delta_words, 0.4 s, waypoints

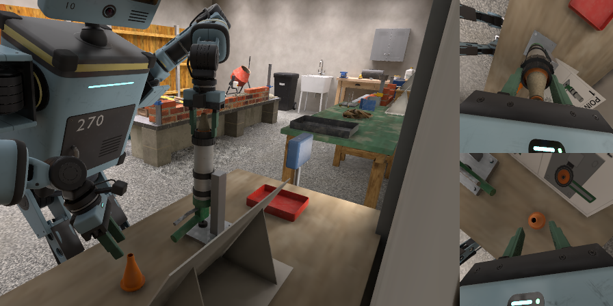R -242 429 548, 41 91 12, 29 0 -96, 50. L -68 221 812, 0 100 0, 95 0 -31, 54. Base. Camera 558, 1 33 94, 100 -4 0

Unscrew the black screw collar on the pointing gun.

R away 1 L right 1 up 1 cw 11 open 18 B500500500
